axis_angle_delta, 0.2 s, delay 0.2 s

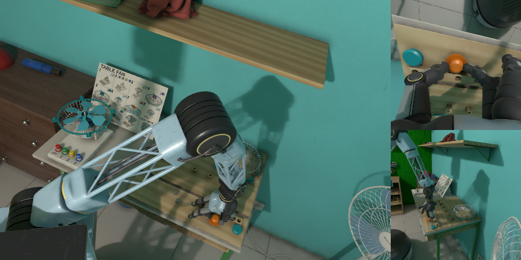R 201 -592 42, 1 3 -100, 40 91 3, 30, tips 0 -27 175, 30 108 170, 0 26 178, -30 108 170. Camera -314 -244 1151, 67 -22 -71, -18 -97 14

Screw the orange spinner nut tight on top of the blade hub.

position: 4.6 5.0 4.6; rotation: -0.01 -0.01 1.00 8.9; gripper: 1.5; thumb: 0.0 1.3 -0.4; index: 0.0 -1.0 0.5; middle: 0.0 -2.0 -0.7; ring: 0.0 -0.8 0.4
